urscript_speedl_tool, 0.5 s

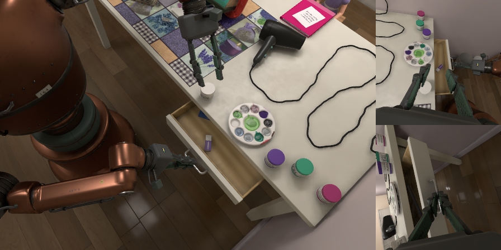R 17 833 239, 72 68 13, -56 69 -46, 7. L 73 591 441, 26 77 -59, -91 0 -41, 50. Camera 864, 1 91 42, 100 -1 0

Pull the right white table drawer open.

speedl(in_tool([0.018, 0.058, -0.052, 0.00, 0.00, 0.00]), a=5) # right
rq_move(254) # right
speedl(in_tool([0.000, 0.000, 0.000, 0.00, 0.00, 0.00]), a=5) # left
rq_move(163) # left
